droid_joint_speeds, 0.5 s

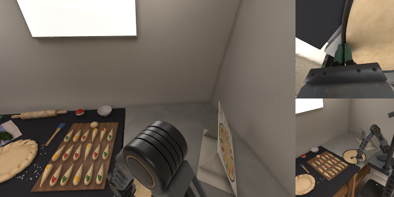R joints -46 28 132 0 20 -8, 287 234 19, 0 0 -100, 81 -59 0, 5. Torso joints 590. Base. Camera 29 158 739, 84 -8 -54, -9 -100 0

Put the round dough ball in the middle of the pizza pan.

[0.00, 0.00, 0.00, 0.00, 0.00, 0.00, 0.74, 0.000, 0.000, 0.000, 0.000]
